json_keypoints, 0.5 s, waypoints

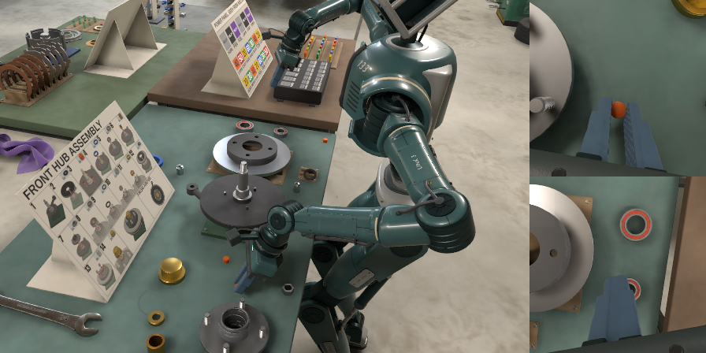R 393 -246 195, 32 12 -94, 35 -94 0, 0. L 299 481 42, 40 13 -91, 29 -96 -1, 14. Base. Camera 126 1195 845, 15 -81 -57, -97 -23 6
{"right": {"points": [355.0, -260.2, 307.9, 389.5, -236.9, 194.9, 396.4, -255.7, 194.9]}, "left": {"points": [251.6, 465.6, 150.7, 304.0, 464.7, 41.4, 294.3, 497.1, 41.7]}, "base": [0.0, 0.0, 0.000]}

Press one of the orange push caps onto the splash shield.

{"right": {"points": [355.2, -260.2, 307.8, 389.6, -236.9, 194.8, 396.6, -255.8, 194.9]}, "left": {"points": [292.9, 437.5, 210.8, 327.7, 400.8, 101.6, 339.2, 417.2, 101.6]}, "base": [0.1, 0.0, 0.000]}
